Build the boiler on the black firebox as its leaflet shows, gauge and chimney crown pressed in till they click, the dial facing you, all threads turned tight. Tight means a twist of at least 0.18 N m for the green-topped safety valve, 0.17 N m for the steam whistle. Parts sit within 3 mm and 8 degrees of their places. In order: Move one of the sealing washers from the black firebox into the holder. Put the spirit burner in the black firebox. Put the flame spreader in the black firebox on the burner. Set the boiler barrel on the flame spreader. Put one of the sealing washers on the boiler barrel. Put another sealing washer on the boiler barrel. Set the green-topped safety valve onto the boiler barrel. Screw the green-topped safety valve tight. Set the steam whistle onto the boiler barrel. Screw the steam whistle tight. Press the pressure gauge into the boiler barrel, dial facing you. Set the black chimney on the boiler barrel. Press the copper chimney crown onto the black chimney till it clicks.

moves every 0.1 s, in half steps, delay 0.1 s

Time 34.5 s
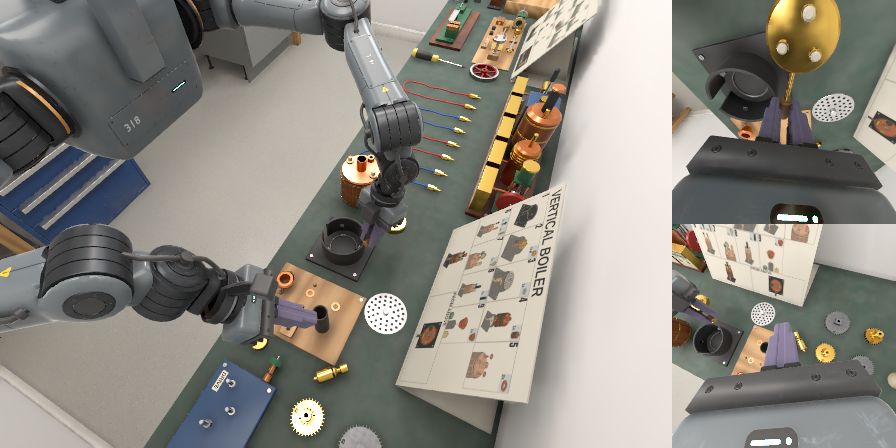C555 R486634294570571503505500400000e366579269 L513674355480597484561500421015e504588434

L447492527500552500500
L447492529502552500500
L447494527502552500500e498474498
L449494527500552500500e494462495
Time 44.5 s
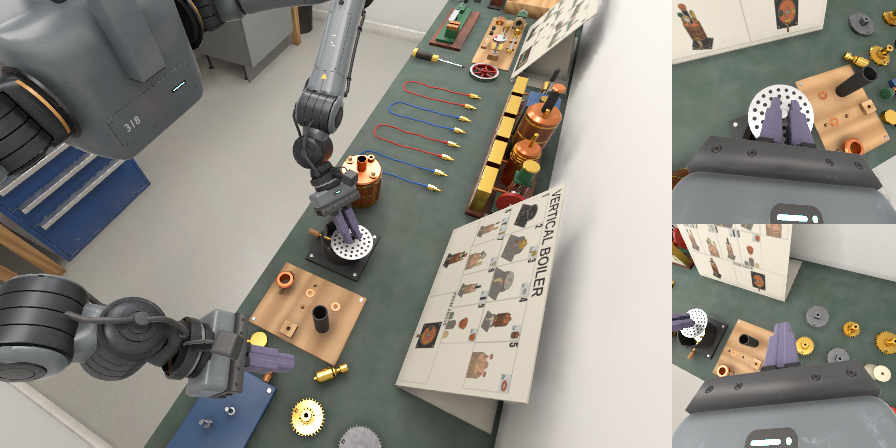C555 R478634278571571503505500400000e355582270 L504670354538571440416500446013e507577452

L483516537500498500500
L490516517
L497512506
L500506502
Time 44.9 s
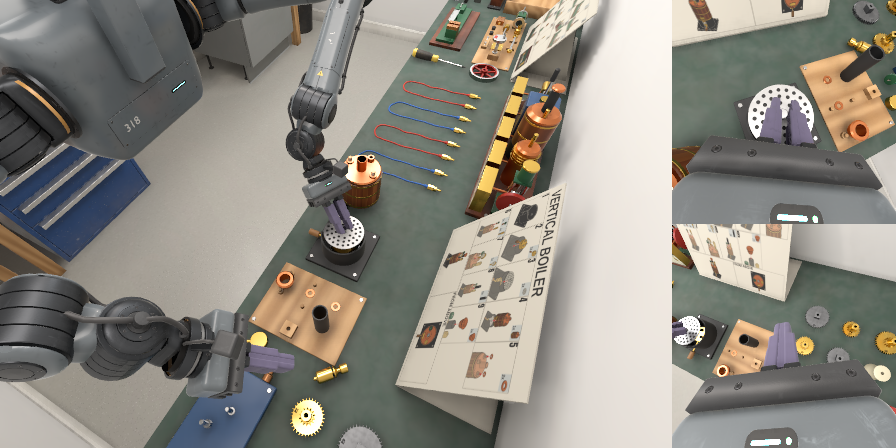C555 R478633278571571503505500400000e355582270 L501673361538571441416500445013e508579458

hold
hold
L498502500
L498506500
L498518500e501522506
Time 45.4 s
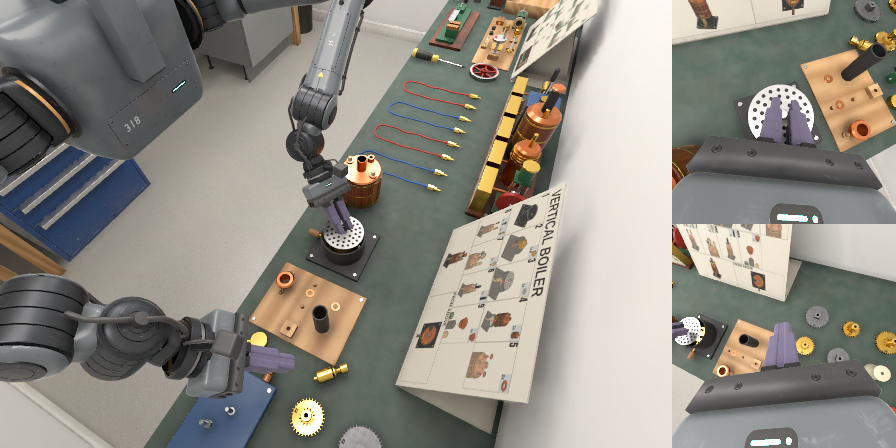C555 R478633278571571503505500400000e355582270 L501673361538571441416500445013e508580458

L500528500e505542511
L500532502e501538510
L500530502
L500522500
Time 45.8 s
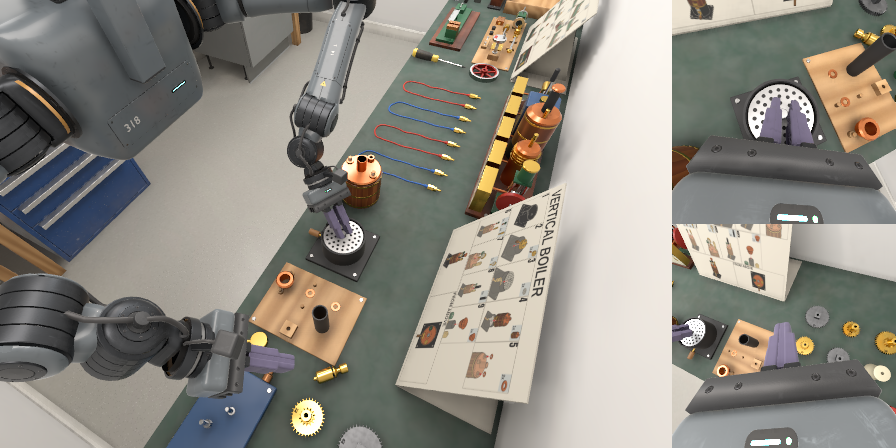C555 R478634278571571503505500400000e355582270 L501679361538571441416500445013e508586459

L500512498
L500504500
hold
hold
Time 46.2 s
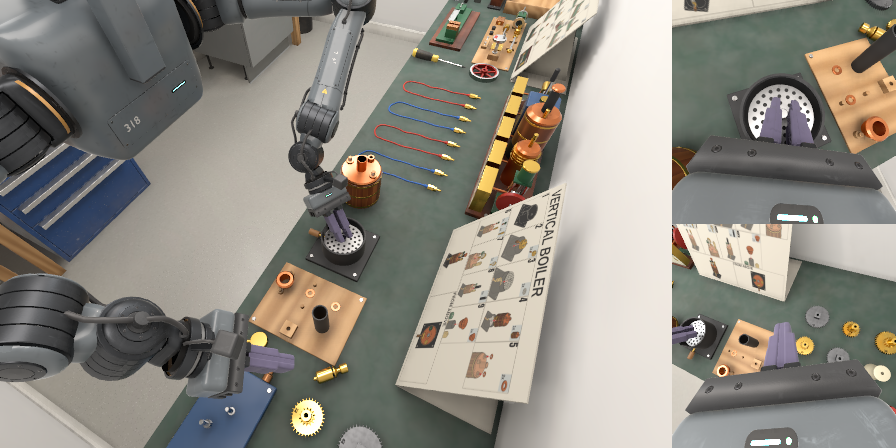C555 R478633278571571503505500400000e355582270 L501682361538571441416500445013e508589459

hold
L500500500500500500513
hold
hold
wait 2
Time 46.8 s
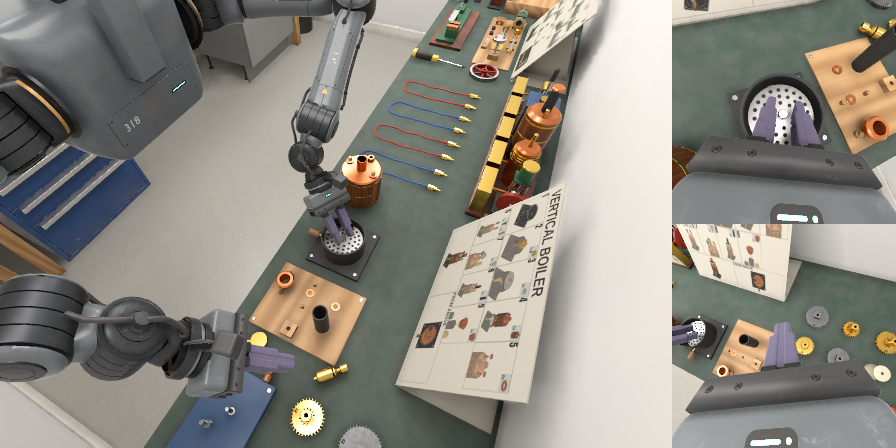C555 R478633278571571503505500400000e355582270 L501682361538571441416500445026e508589459

hold
L498496502
L495488508
L493472515500502500500
L489454527502508500500
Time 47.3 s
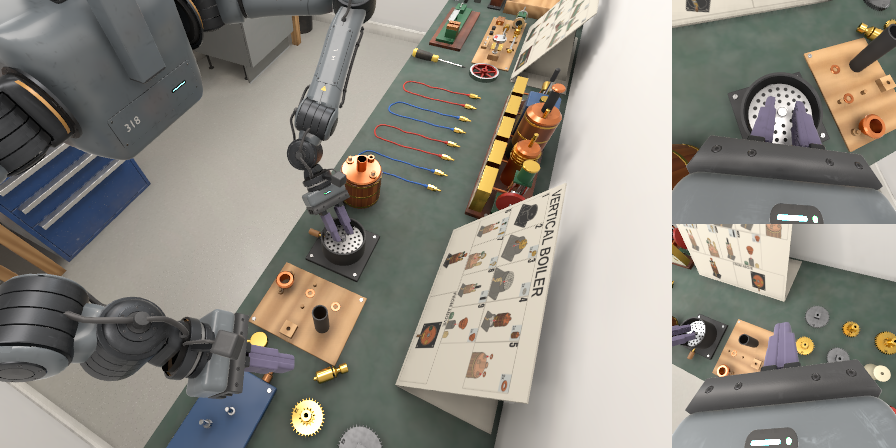C555 R478633278571571503505500400000e355582270 L500680363538571440416500446026e508588460

L493442535502516500512e495470572
L504434545502528500500e488472607
L513434553504538500500e476466626
L522438564504546500500
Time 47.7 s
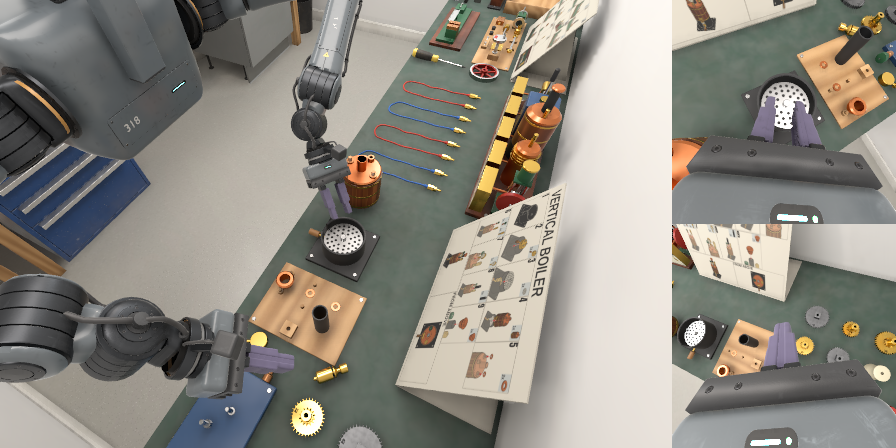C555 R478633278571571503505500400000e355582270 L499667371528572436408500460026e507581475

L526450571504550500500e454490626
L529460579504550500500e452508612
L532470585506550501500
L534480587506550501500
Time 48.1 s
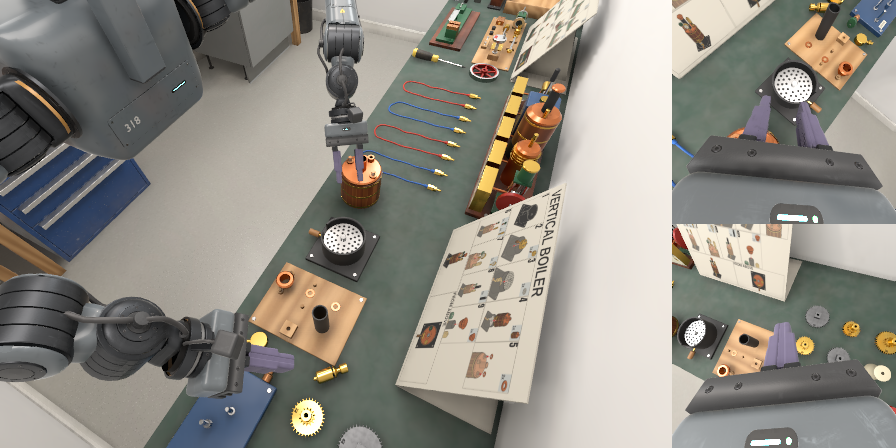C555 R478633278571571503505500400000e355582270 L505656388504574433400501496038e498579503

L534490587506548501500
L533496583506544501500
L528502567504536500500e491506513
L520504546502524502500
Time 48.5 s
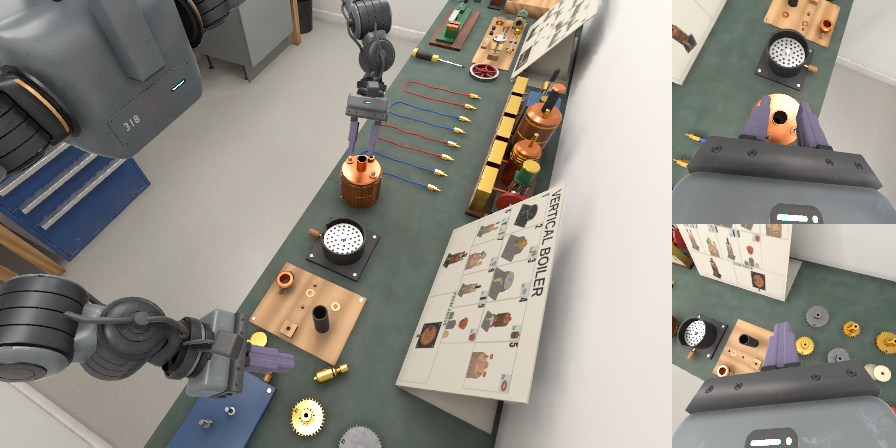C555 R478633278571571503505500400000e355581270 L512654406481576438405501531038e491579514

L510504527502514502500
L505502511
hold
hold
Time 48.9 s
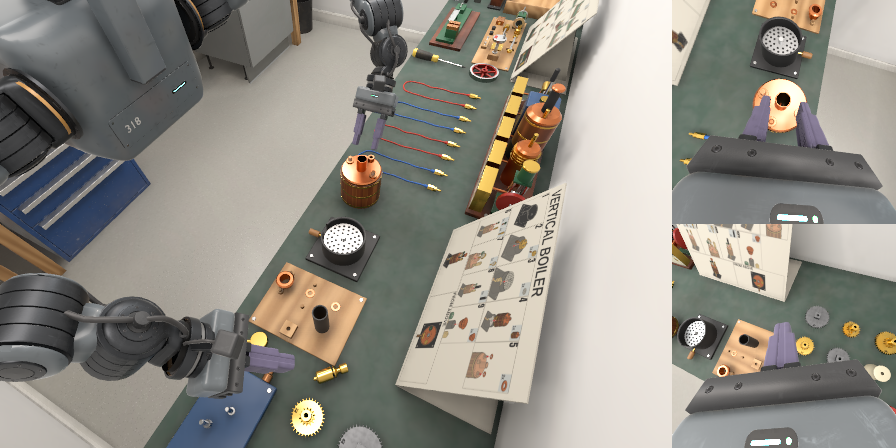C555 R478633278571571503505500400000e355582270 L514654411474576440408500539038e490579514

hold
L499510494
L495520489
L493528483
L492536479500502498500
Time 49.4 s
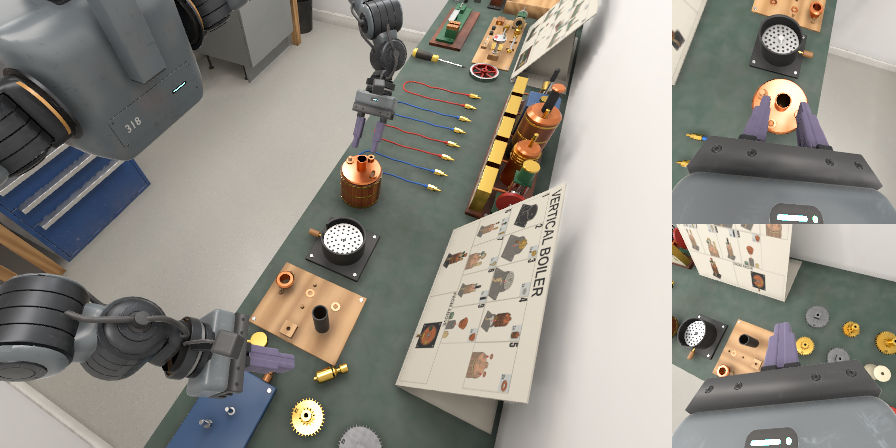C555 R478633278571571503505500400000e355582270 L514657410475576441408500539038e491580513

L492536479
L493528483
L497518490
L497510494
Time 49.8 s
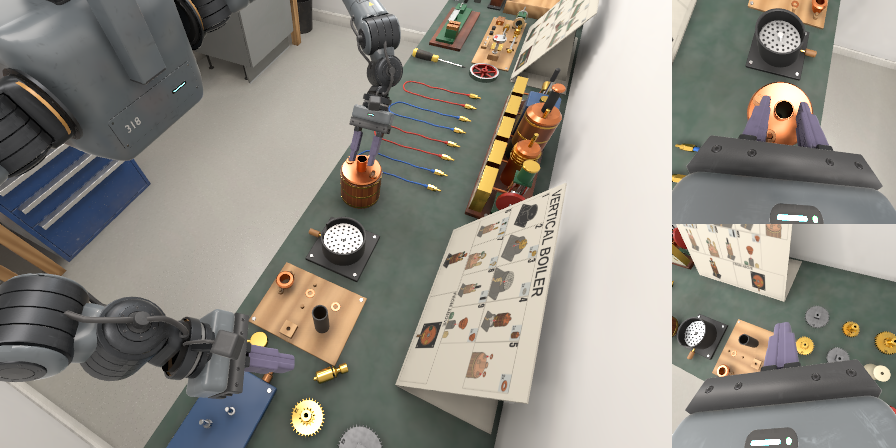C555 R478633278571571503505499400000e355582270 L512664406475577441408500540038e494582509

hold
hold
hold
L502500500500500500462
hold
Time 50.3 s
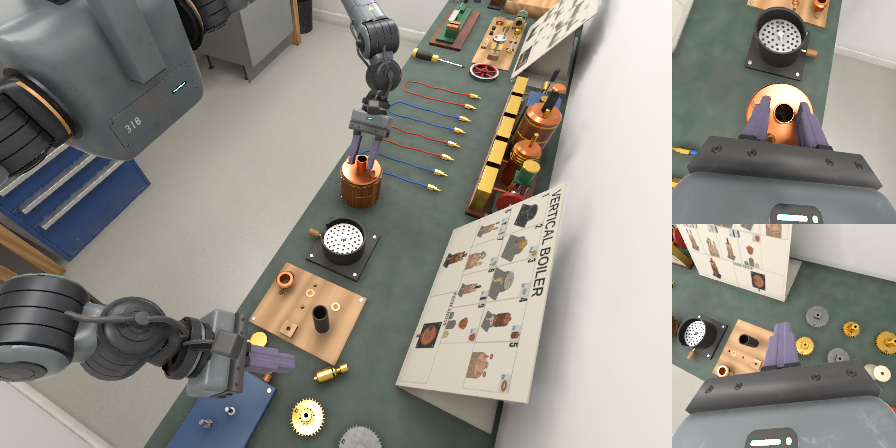C555 R478633278571571503505500400000e355582270 L512665405475577441408501540038e495582509

L500500500
hold
hold
hold
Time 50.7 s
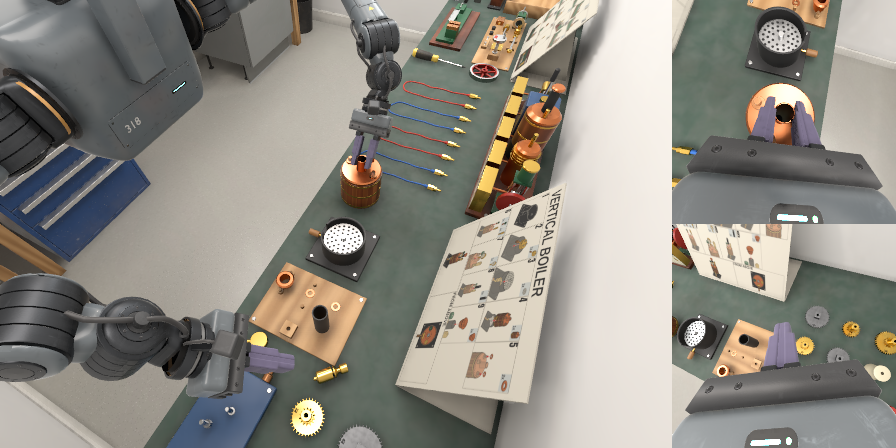C555 R478633278571571503505500400000e355582270 L512665405475577441408500540026e495582508

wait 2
L500492500
L500480500500498500500
L501460494500490500500
L505442486498480500500
L504430480498464500500
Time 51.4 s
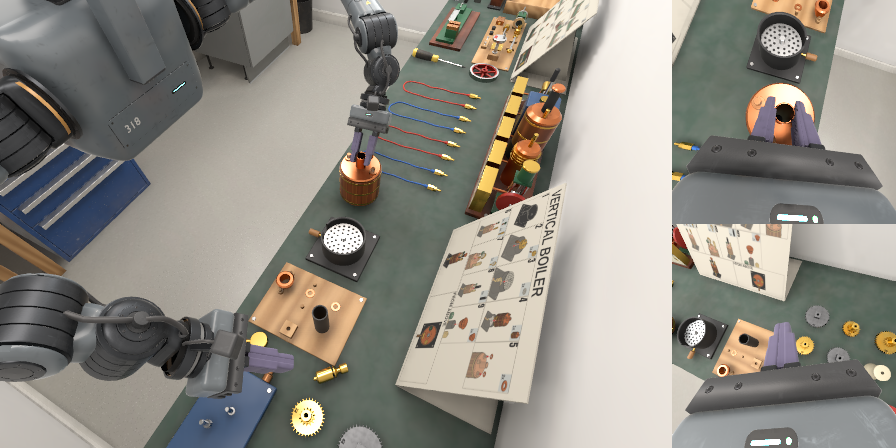C555 R478634278570571503505500400000e355582270 L511660404478577440406500535026e494581510

L501432472498450500500
L497440462498442500500e491482509
L494450455498440502500
L493454449498440502500
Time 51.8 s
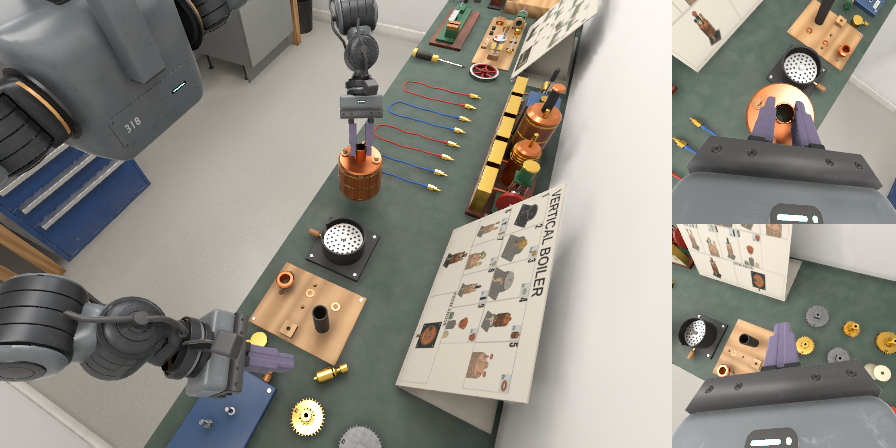C555 R478634278571571503505500400000e355582270 L511648397503577436400501496026e491579513

L491462447498438500500
L489470445498438500500
L489476445498438502500
L489480445500438502500e531426336
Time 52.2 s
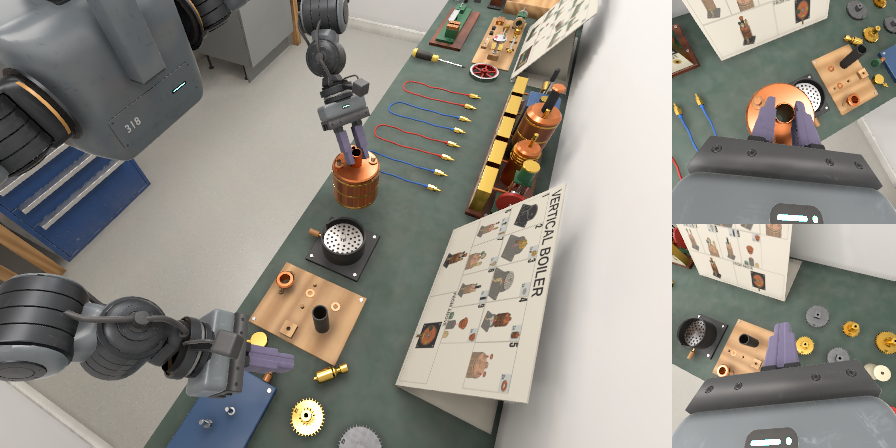C555 R478634278570571503505500400000e355582270 L508642386532577445413501451026e498571499

L487482443500438500500e513424312
L487488445498438500500e489438308
L485494446498438500500e465444314
L484502450498440500500e434440321
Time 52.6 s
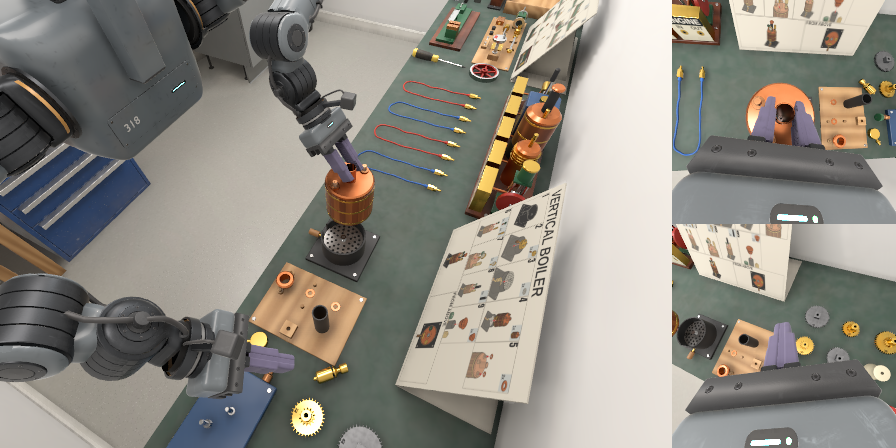C555 R478634278570571503504499400000e355582270 L505640373553577465445500416026e502556460

L486508455498442498500e414444339
L489514465500452498500e419466374
L492516475500466498500e440484414
L497512490500482498500e462492452
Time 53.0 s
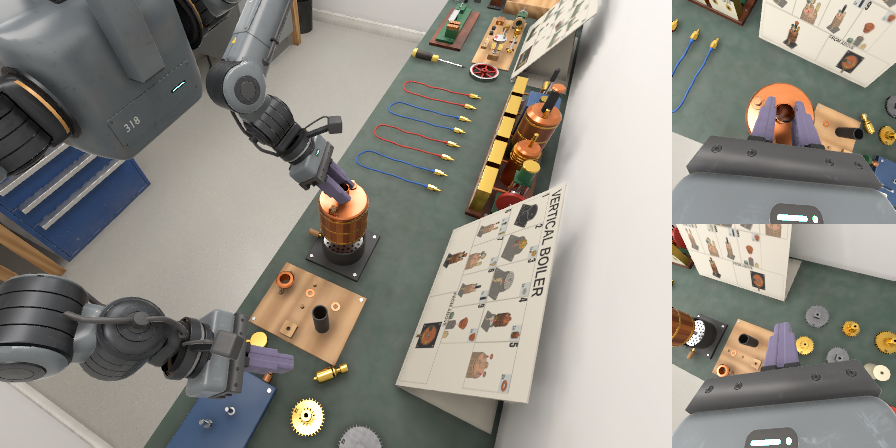C555 R478634278570571503504499400000e355582270 L502644364563577488481500402026e486546425

L500506496e478492480
L500500500500498500500e489494493
Le496496498
hold
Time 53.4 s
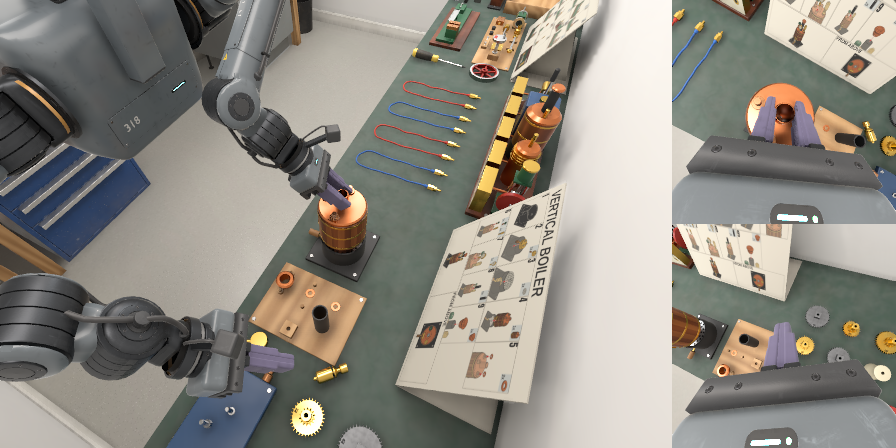C555 R478634278570571503505500400000e355582270 L502646363563577492487500401026e481545418

hold
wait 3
L502494500
hold
hold
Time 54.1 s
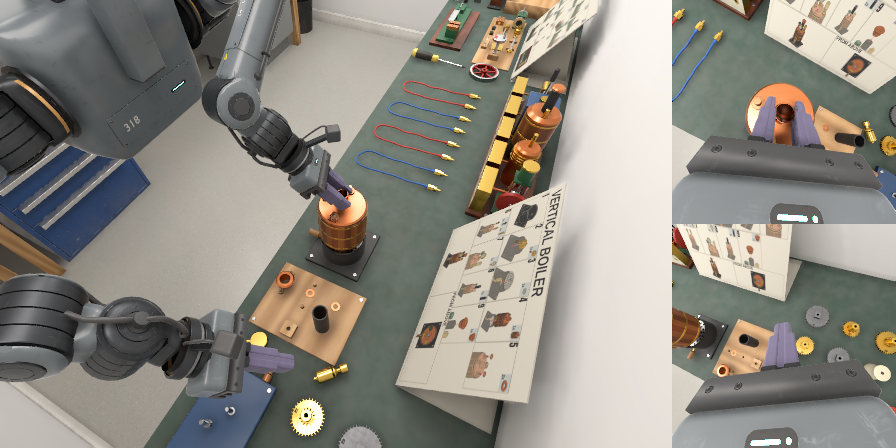C555 R478634278571571503505500400000e355581270 L502646363563577492487500401026e481545418

hold
L500496498
L500498498
L500502500
L500504500
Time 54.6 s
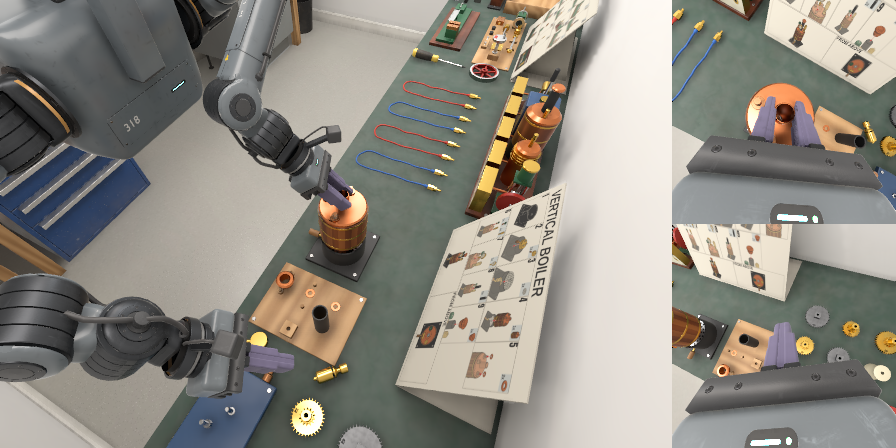C555 R478634278571571503505500400000e355581270 L502646363563577492487500401026e481545418

L500506500
L500506498
L500506498
L500506500
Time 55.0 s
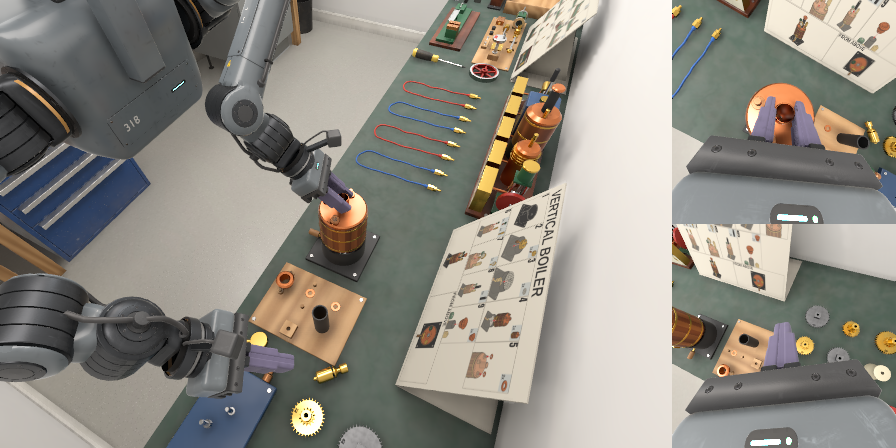C555 R478634278571571503505500400000e355581270 L502649363563577492487500401026e481547417

L500504500
L500500500
hold
hold
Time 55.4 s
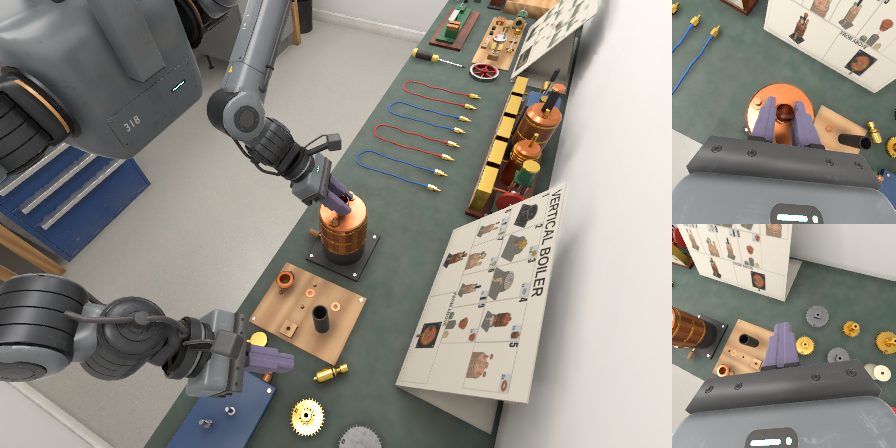C555 R478634278571571503505500400000e355581270 L502651363564577492487500401026e482548416

L500494500
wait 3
L502500500500500500513
hold
L500500500
hold
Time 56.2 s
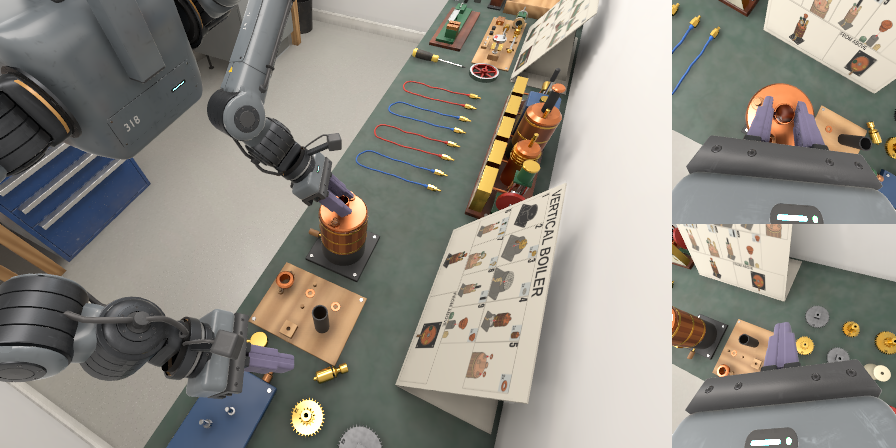C555 R478633278571571503505500400000e355581270 L502651363564577492487500401038e482548416

R500500504502502502500 L496498500
R501500516504508504500 L492492501
R503500534507518509540 L490482503
R505504559511530515540 L485466507500502500500e477462508
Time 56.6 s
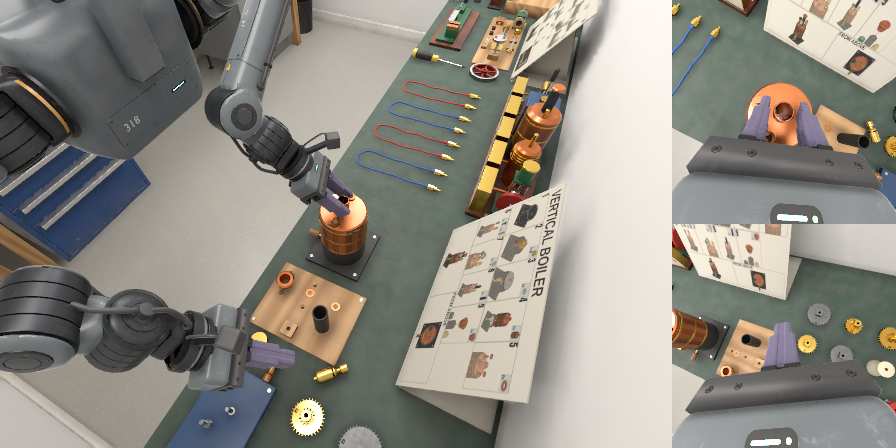C555 R478634281569573501500502400000e356581270 L501649363564577492487500401039e481548417

R507510577514538519540 L491454513500504500500e470444521
R506520585516542522540 L506450525500508500500
R504532587518546524537 L525452536500510498500
R506540587520548524500 L544456546498514498500
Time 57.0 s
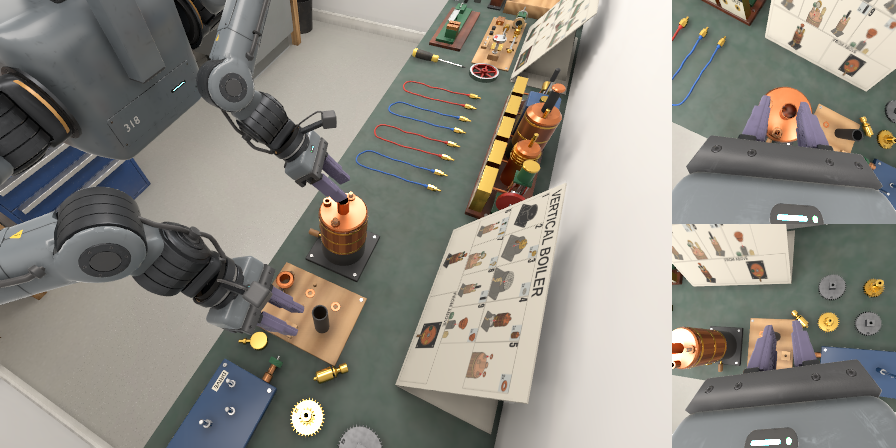C555 R479637298556582492470510405032e372575270 L501639367564576489483500402039e478538422

R504550583518548524500e619472535 L553466553498516498500e543486604
R503558577518546524500e615484541 L559476560498516498500
R502566570520546524500e602494544 L561482560498518498500
R500574564520548524500e596500549 L561486560500518496500
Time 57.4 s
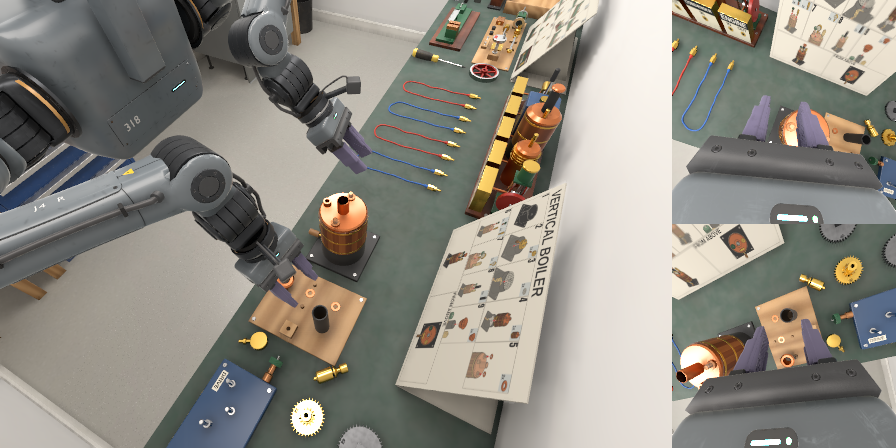C555 R480649315536592487437514424047e398569277 L513632379563575480471499404039e486534444

R499580556518548524500e584514546 L561490560500516496500e538538628
R497586550518546524500e571536539 L561492560498516498500e543566643
R496586542518546522500e557550531 L563496560498518498500e533582646
R495584534518544522500e546544528 L563498560498518496500e514578636
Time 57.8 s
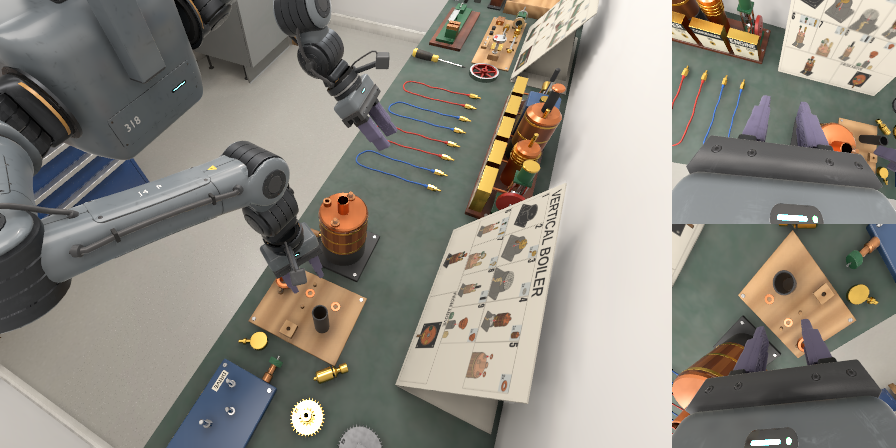C555 R480667327514599491412509453047e417573287 L527630392561574471458499409039e494542472

R496574524516536520500e536530525 L563502562498516496500e498582628
R499552514511526513500e522524518 L563504562498516498500e487584617
R499530508505516507500 L559508560500518498500e475566600
R498514502 L553510553500516496500e470552582
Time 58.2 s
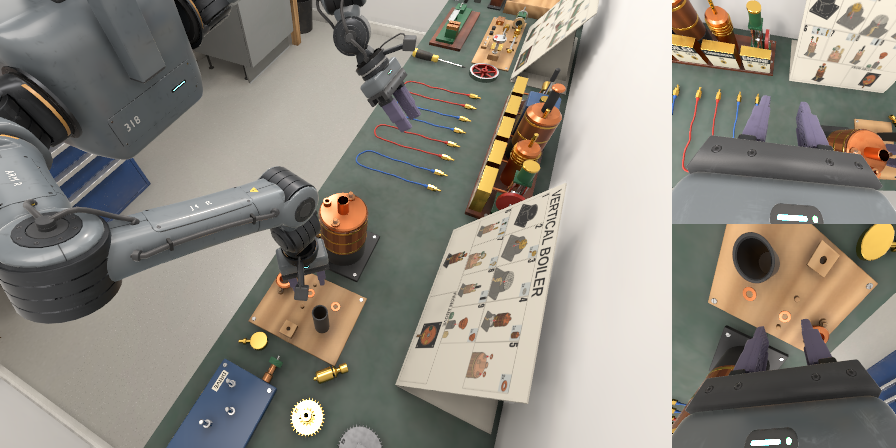C555 R479681332501600499403501477047e425581292 L540631406559572463447499415039e494560501

L546512544498514496500e476554560
L533512531498510498500e484544539
L518508518e490526523
L507504507500502500500
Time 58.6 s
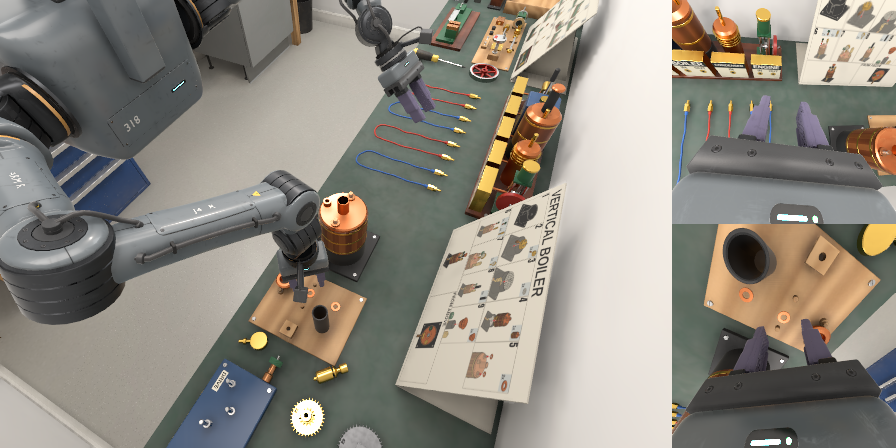C555 R479682332500600500402500478047e425582292 L549633414556571457440500420039e489571514

L502500502
hold
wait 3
L498500498
hold
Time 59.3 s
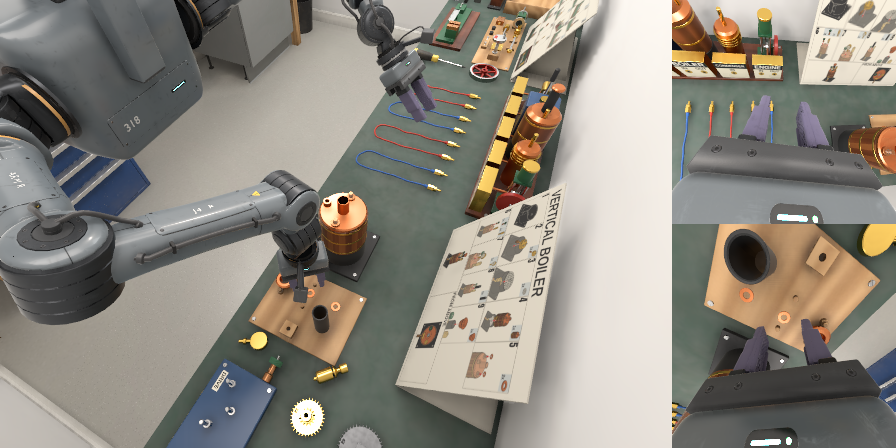C555 R479682332500600500402500478047e425582292 L550634415556571457439500420039e488573515

hold
hold
R500510500
R500520500
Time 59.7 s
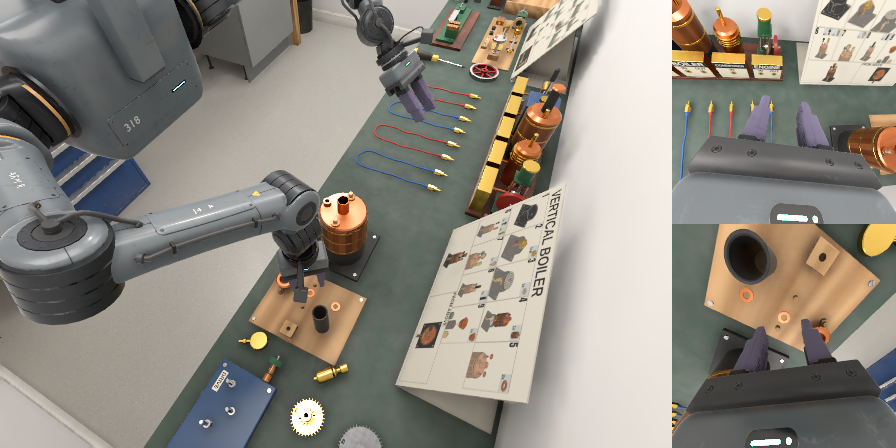C555 R479682332501600500402500478047e425582292 L549634415556571457439500420039e488573515

R500534500
R500542500
R500542500
R500534500
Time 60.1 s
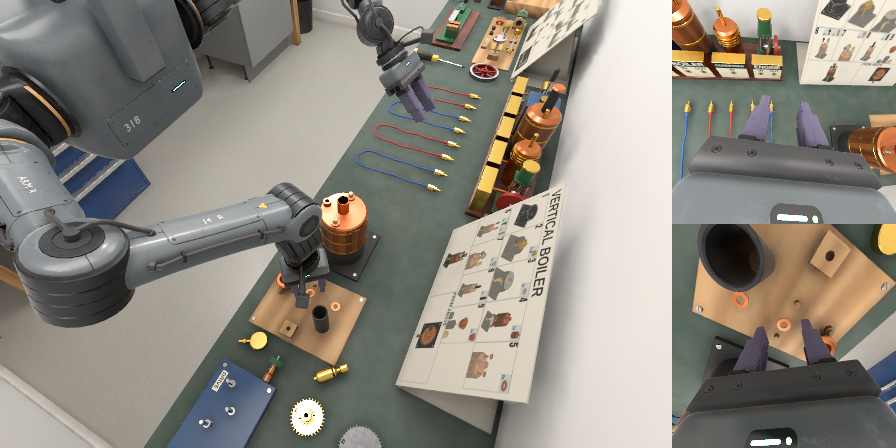C555 R479690332500600500402500478047e426587293 L549634415556571457439500420039e488573515

R500522498
R500512498500500500500
hold
hold
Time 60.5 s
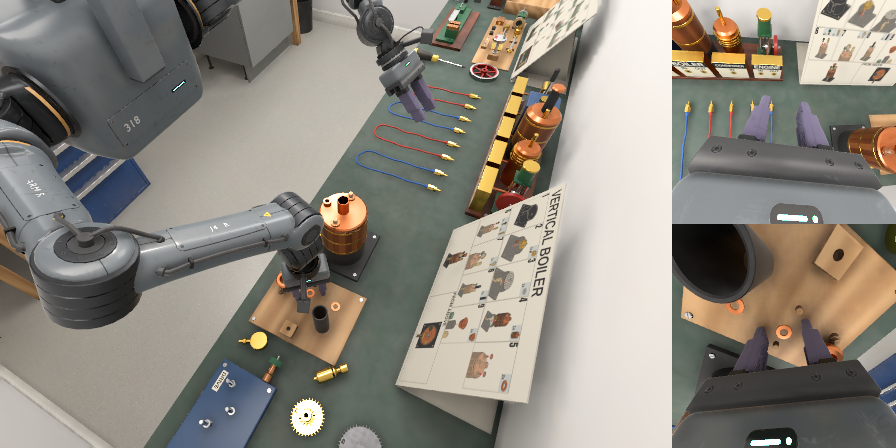C555 R479694332500600500402500478047e427590294 L549634415556571457439500420039e488573515

R500502500500500500460
R500502500500500500460
R500502500500500500460
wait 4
R500502502500500500460
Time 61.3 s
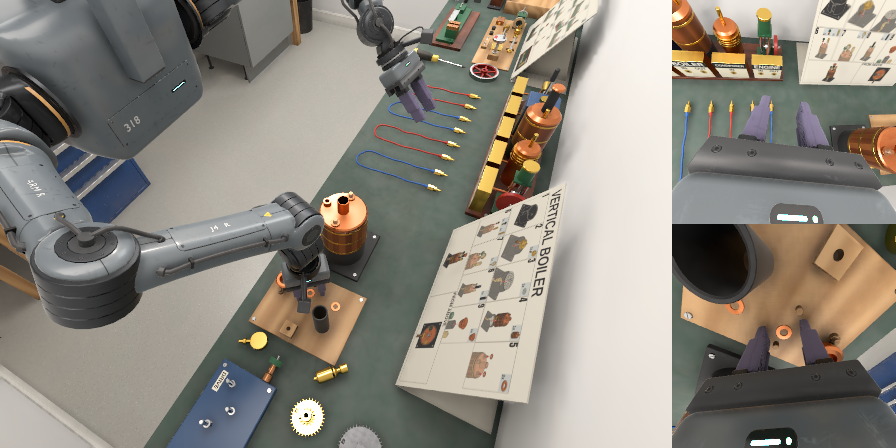C555 R479694332500600500402500478036e427590294 L549634415556571457439500420039e488573515

R496502502500500500470
hold
hold
hold
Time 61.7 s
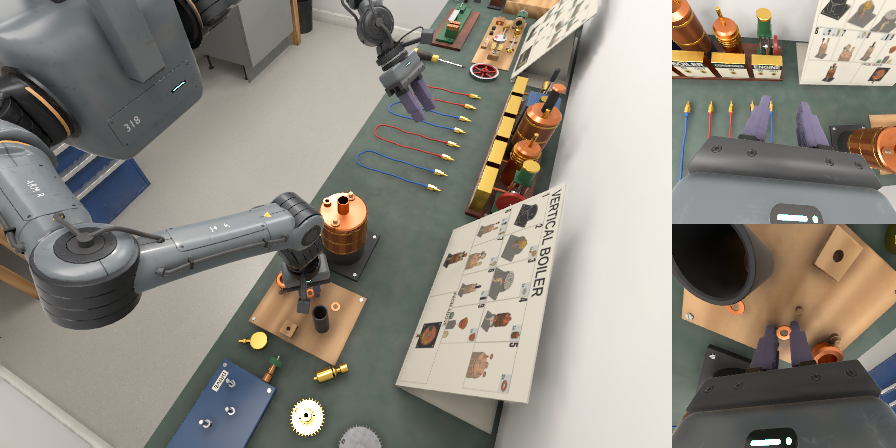C555 R479694332500600500402500478020e427590294 L549634415556571457439500420039e488573515

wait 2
R500492502
R500480502
R502456502
R502434502e492456495
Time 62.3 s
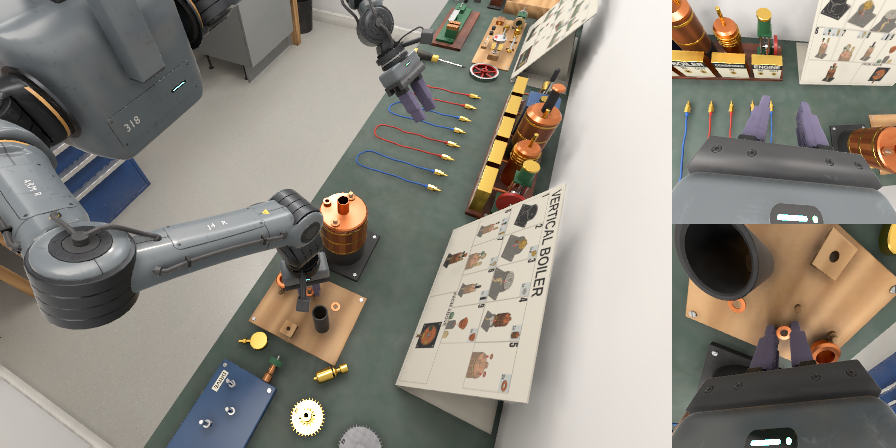C555 R479691332500600500402500478020e427589293 L549634415556571457439500420039e488573515

R504416502e492446497
R505404507e492438501
R509396513e497422514
R512396519e500416524
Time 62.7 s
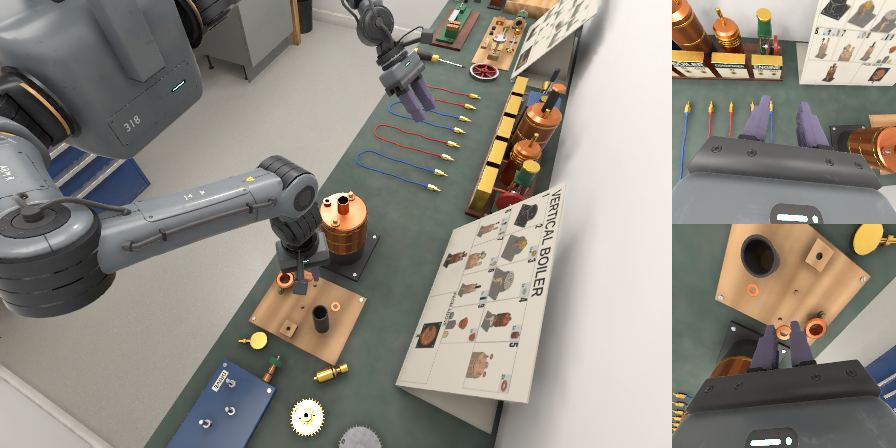C555 R480672333501600500402501478020e425578293 L549634415556571457439500421039e488572515

R518400528e503418534 L500500500
R521404534e506426541
R528408545e511426553
R533416553e516436562
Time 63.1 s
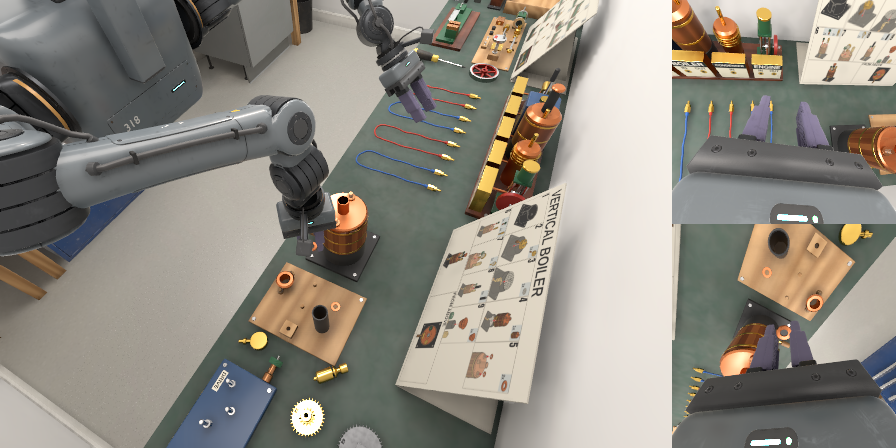C555 R484650340500600500402500478020e425560299 L549634415556571457439500420039e488573515

R540432564e523448572
R546446572e529458581
R551468579e538480584
R551492581e545504582
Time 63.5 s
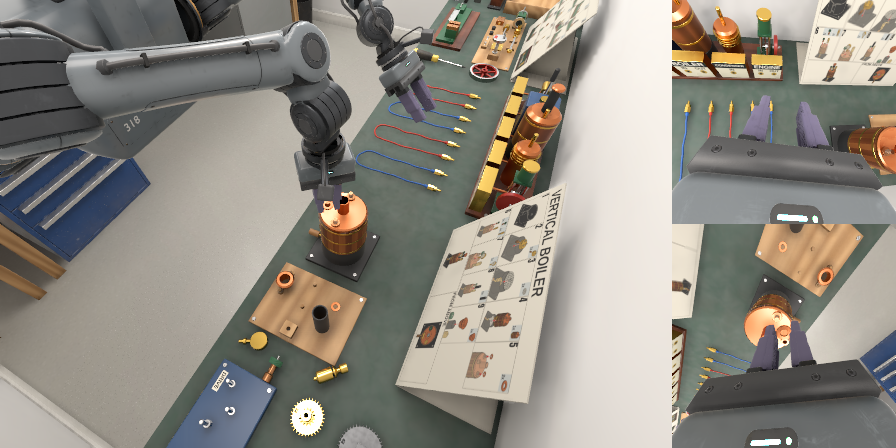C555 R494635354500600500402500478020e430547315 L549634415556571457439500420039e488572515

R545524574
R539546562
R526556541
R516554524
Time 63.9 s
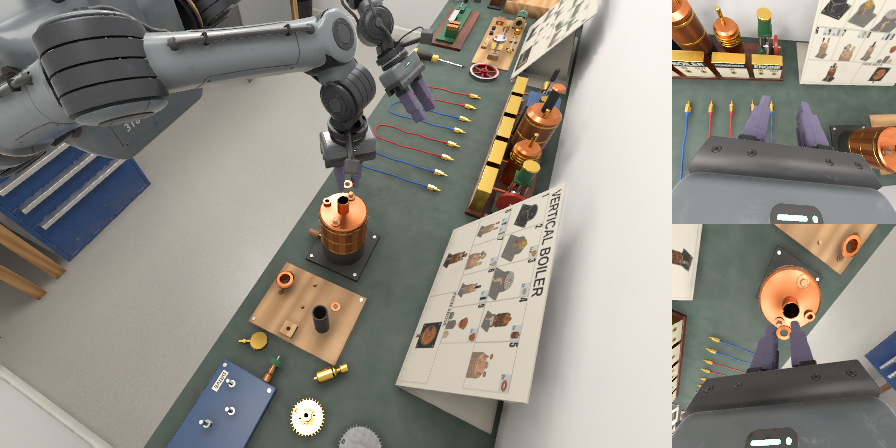C555 R503642370500600500402500478020e439551331 L549634415556571457439500420039e489573515

R505538509
R500520502500500500500
hold
hold
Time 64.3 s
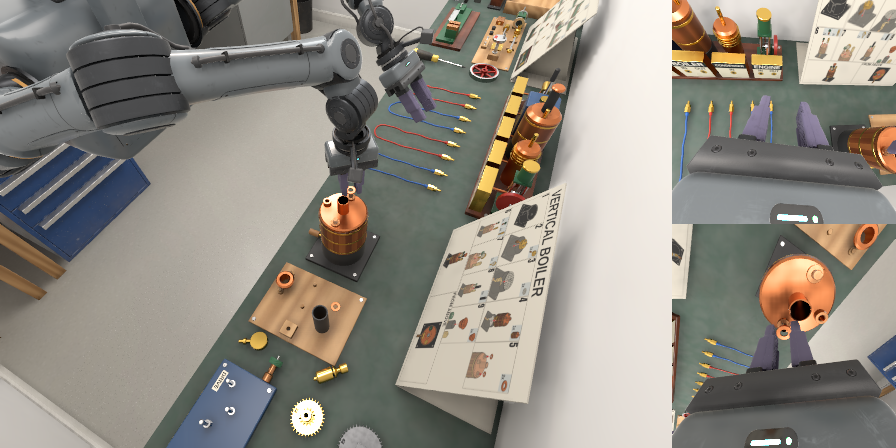C555 R504649371500600500402500478020e443557334 L549634415556571457439500420039e488573515

R500500500
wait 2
R500502500
R500504500
R500508498
R500510498
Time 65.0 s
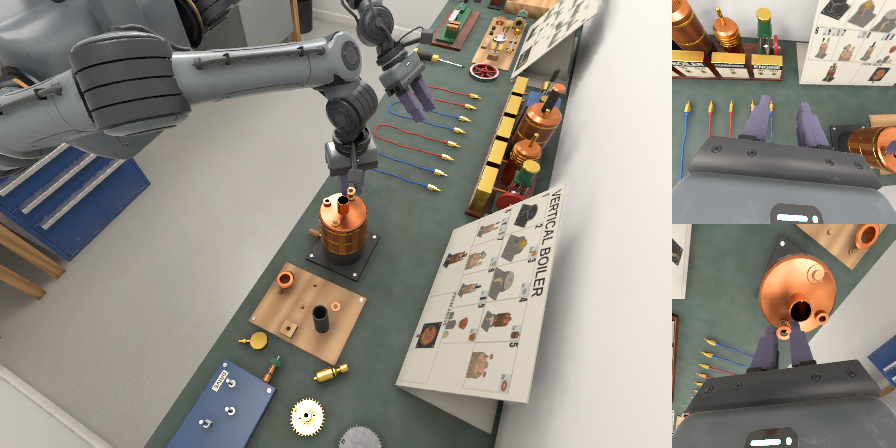C555 R504650371500600500402500478020e443557334 L549634415556571457439500420039e488573515

R500510500
R502508500
R500510500
R500510500
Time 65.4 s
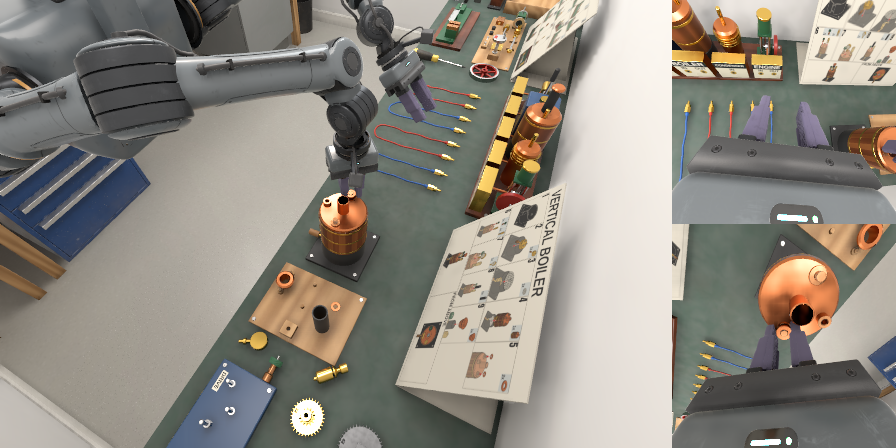C555 R504652371500600500402500478020e443559333 L549634415556571457439500420039e488573515

R500508500
R500506500
R500504500
hold
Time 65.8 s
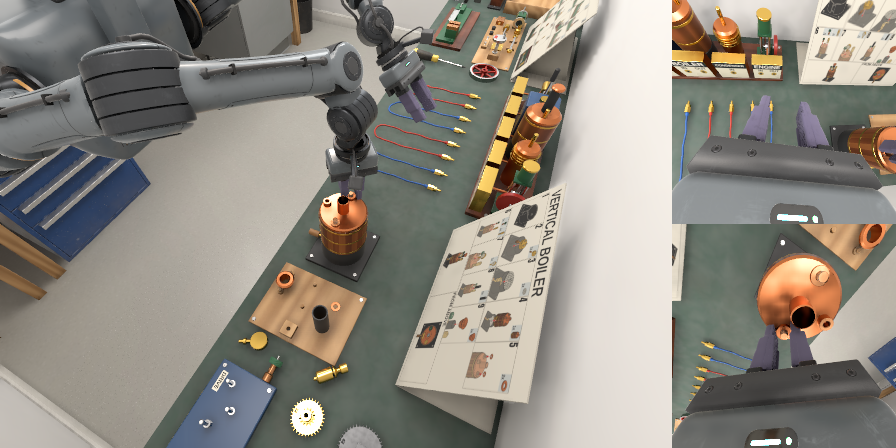C555 R504653371500600500402500478020e444560333 L549634415556571457439500420039e488573515

hold
R500500500500500500513
hold
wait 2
R500498500
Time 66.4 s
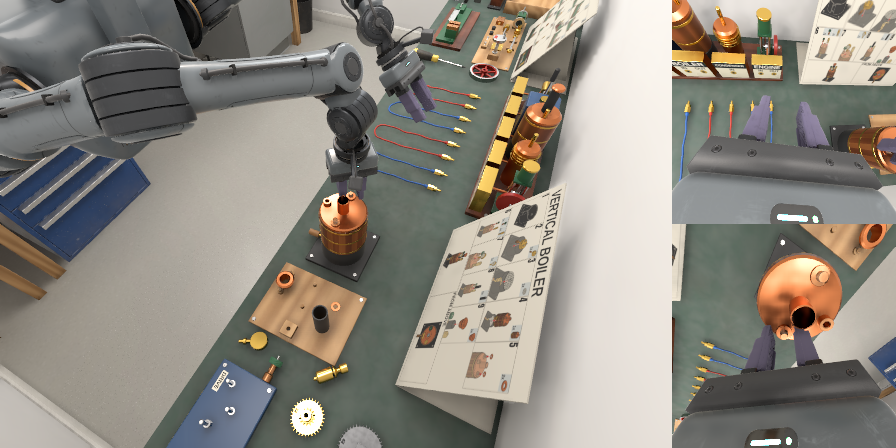C555 R504653371500600500402500478033e444560333 L549634415556571457439500420039e488573515

R500490500
R500480498
R499464494500502500500
R497454488500504500514
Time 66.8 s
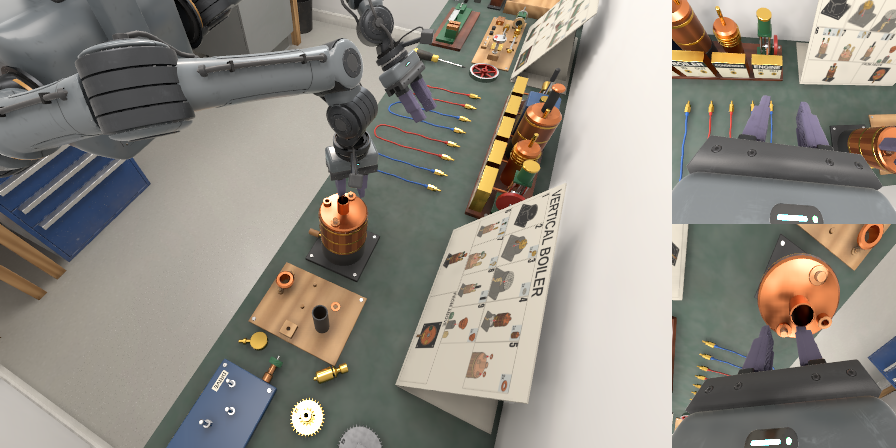C555 R504651371500600500402500478033e443559333 L549634415556571457439500420039e488573515

R493456469500506500500
R489466447500510500500e477472466
R486482434500514500500
R485498426500516500500
